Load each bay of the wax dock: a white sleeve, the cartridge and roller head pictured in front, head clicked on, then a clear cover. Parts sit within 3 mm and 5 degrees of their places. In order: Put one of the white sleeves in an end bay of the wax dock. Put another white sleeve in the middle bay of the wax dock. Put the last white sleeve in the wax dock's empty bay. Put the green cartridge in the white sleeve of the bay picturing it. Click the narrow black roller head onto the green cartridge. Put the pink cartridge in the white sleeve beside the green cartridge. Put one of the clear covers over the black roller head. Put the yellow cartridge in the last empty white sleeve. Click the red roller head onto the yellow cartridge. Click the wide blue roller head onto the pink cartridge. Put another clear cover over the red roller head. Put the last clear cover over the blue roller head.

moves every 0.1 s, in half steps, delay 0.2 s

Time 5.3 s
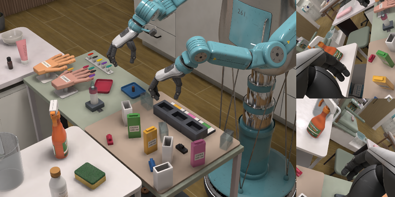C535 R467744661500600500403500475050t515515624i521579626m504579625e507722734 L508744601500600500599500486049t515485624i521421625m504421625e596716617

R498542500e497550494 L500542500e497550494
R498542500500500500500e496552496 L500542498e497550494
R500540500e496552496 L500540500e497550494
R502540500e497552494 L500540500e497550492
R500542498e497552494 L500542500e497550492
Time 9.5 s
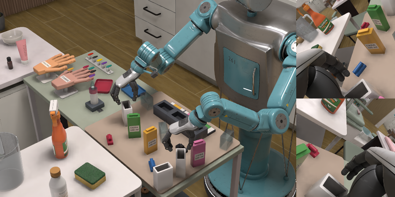C535 R467789661500600500403500475050t515515624i521579626m504579625e504782725 L519788584500600501600500495049t515485624i521421625m504421625e602773600

hold
hold
L500522500498498500500
L500540500t500497500i500503500m500503500
L500546500t500495500i500505500m500505500
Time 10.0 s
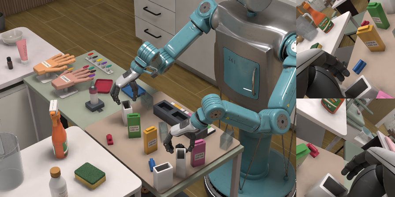C535 R467789661500600500403500475050t515515624i521579626m504579625e504782725 L519789583500600500600500495049t515485624i521421625m504421625e603774600

L500538498i500505500m500505500
L500524500t500496500i500505500m500505500
L500510500t500496500i500505500m500505500
Li500505500m500505500
Lt500496500i500505500m500505500
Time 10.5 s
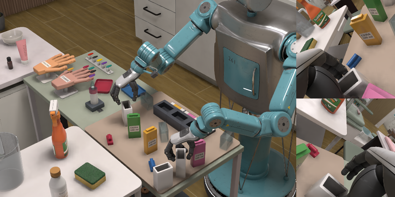C535 R467789661500600500403500475050t515515624i521579626m504579625e504782725 L519798583500600500600500495037t515479624i521428625m504428625e605778601

Lt501500500i500501500m500501500
Lt501491498i500505499m500502499
Lt501482496i500510497m500505498
Lt502476493i499514495m500507497
Li499514496
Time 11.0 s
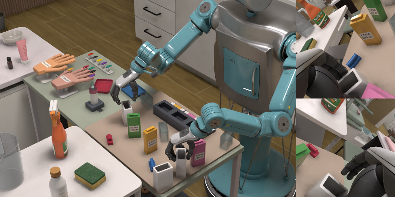C535 R467789661500600500403500475050t515515624i521579626m504579625e504782725 L519798583500600500600500495031t516477624i521431625m504431625e605778602

L500488500t502477494i499515496m500508498
L500468502498496500500
L499450512498488502500
L499438526498482500500
L499442550498476500500
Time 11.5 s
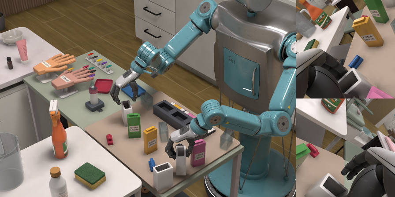C535 R467789661500600500403500475050t515515624i521579626m504579625e504782725 L519794584500600499600500498029t515476624i521432625m504431625e604777601

L496454574496472500500
L498474594496468500500
L504486603496464498500
L513494606496462498500e479512524
L524496605496462500500e483498512
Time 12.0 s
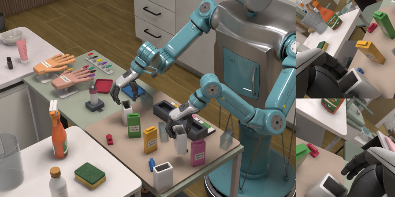C535 R467789661500600500403500476050t515515624i521579626m504579625e504782725 L519782601501600496598500522029t515476624i520432625m504431625e600777604

R500500500 L534498598498464500500e484486502
L543496595498468498500e482458480
L545496587498470498500e481404448
L547500573498474496500t501477493e478374441
L541506554500478496500e478388462
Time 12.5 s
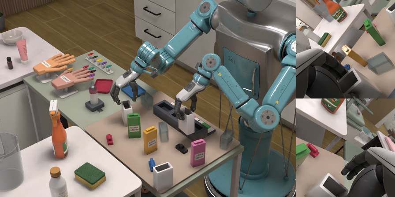C535 R467789661500600500403500475050t515515624i521579626m504579625e504782725 L527781628503600493586501552029t515476624i520432625m504431625e595775606

L525512533502486496500e485438486
L511514513502492498500e494478497
L504508504e498496500
Le500498500
hold
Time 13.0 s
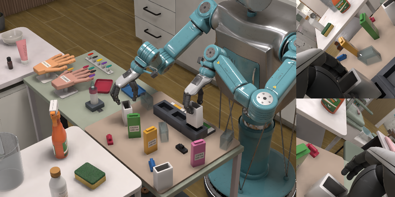C535 R467789661500600500403500475050t515515624i521579626m504579625e504782725 L535784638505600492578501563029t515476624i520432625m504431625e591755598

hold
hold
L500504500
L500508500e500498500
L500512500498500498500e498490498
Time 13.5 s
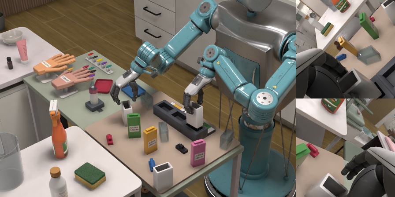C535 R467789661500600500403500475050t515515624i521579626m504579625e504782725 L535784638505600493578500563029t515476624i520432625m504431625e591754598

L498512500e498488498
L498510502e498488498
L498508504e498488498
L498508504e498490498
L498508502502500502500e505492494
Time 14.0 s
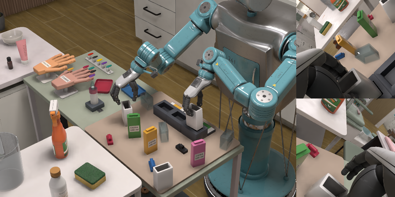C535 R467789661500600500403500475050t515515624i521579626m504579625e504782725 L534787638506599492577500563029t515476624i520432625m504431625e591753598

L502508498505500507500e513496489
L507508493507500507500e520496484
L507508493507500507500t500478494i500515496m501509497e522498482
L507508493508500505500e522496484
L505506494506500505500e517498490
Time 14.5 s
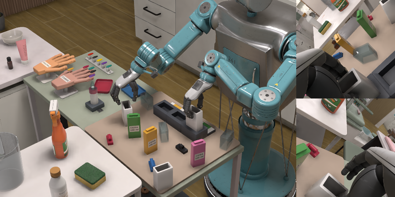C535 R467789661500600500403500475050t515515624i521579626m504579625e504783725 L535789638503600496577501563029t515476624i521432625m504431625e593751596

L502502498
hold
hold
hold
R500514500 L500506500500498498500t502477494
R502530500 L498514500500496498500
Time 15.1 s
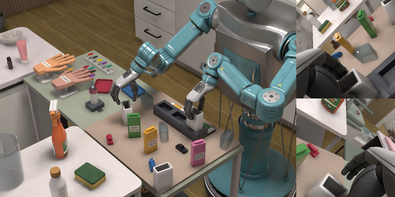C535 R467789661500600500403500475050t515515624i521579626m504579625e504783725 L535790637500600499577501563030t514476624i521432625m505431625e596750593

R502546500 L498516500500496500500
R500552500t500503500i500497500m500497500 L500514500t502483495i500511497m500507497
R500546500t500505500i500494500m500495500 Lt501494499i500504499m500502499
R500534500t500505500m500495500 L500502498t500501500i500499500m500499500
R500518500t500505500i500494500m500495500 Lt500501500i500498500m500499500
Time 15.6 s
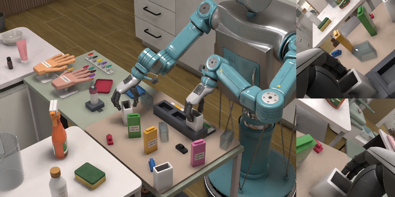C535 R467797661500600500403500476048t515515624i521578626m504578625e507786728 L535793637501600499576500565030t514476624i521432625m505431625e596752594

Rt500504500i500494500m500495500 Lt500501500i500498500m500498500
Rt500504500i500494500m500495500 Lt500502500i500498500m500498500
Rt500504500i500494500m500495500 Lt500505500i500495500m500495500
Rt499500500i500499500m500495500 Lt501506500i500494500m500494500
Rt500509498i500494498m500498499 Lt501503500
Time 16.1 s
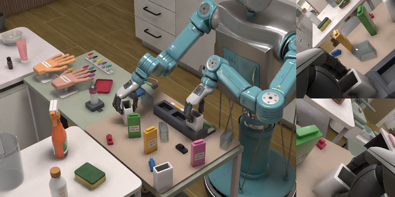C535 R467802661500600500403500476034t515521625i521569626m504570625e508788729 L535793637500600499576500565035t514479624i522429625m505428625e596752594

Rt501519495i500488496m500496498
Rt502526493i499484495m500494497
Rm500493497 Lm499500500
Ri499483495m500492497 L500490500t500502500i500498500m499498500e496486500
L500470500e492462497
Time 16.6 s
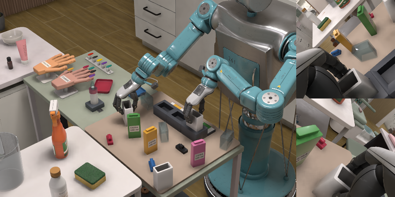C535 R467802661500600500403500476030t515523624i521567625m504568625e508788729 L535793637501600499576500565046t515484624i522423625m505423625e596752594

R500494500 L497456494500494500500m500499500e492444495
R502486500 L492452483502486502500e497440494
R506480499500498502500 L484456462506478505500e507454491
R517476496500496502500 L474464441507470507500e513474489
R531472495502492500500 L469474429505464507500e513488489
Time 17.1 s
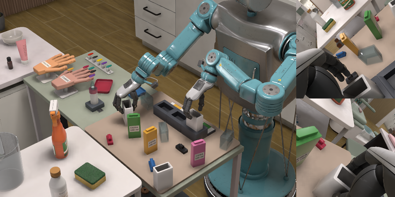C535 R467800661500600500403500476030t515523624i521567625m504568625e508788729 L534786635500600499573501569049t515485624i522422625m504421625e595743593

R547472493502490500500 L467482426505462507500e509494495
R557474492504488500500 L467488426505462509500e506498497
R565474491504486500500e501496488 L469492429503464510500
R570474487502482500500e459462508 L471498431503464508500
R569476489502482500500e429428523 L471498433503464508500
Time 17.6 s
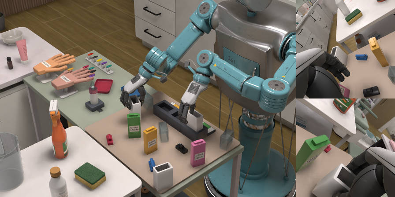C535 R477794659499600501405500469030t515523624i521567625m504568625e508787726 L526779618493600504548500588049t515485624i522421625m504421625e598739591

R569480493504484500500e432418517 L470498435501462510500
R571482493504484500500e452426499 L472500435501462510500
R571482491504482500500t503525493i499484495e467434487 L473502433501464510500
R571484489504482498500e476440479 L471502433499464510500
R571484489502484498500e485444472 L471502433499462512500
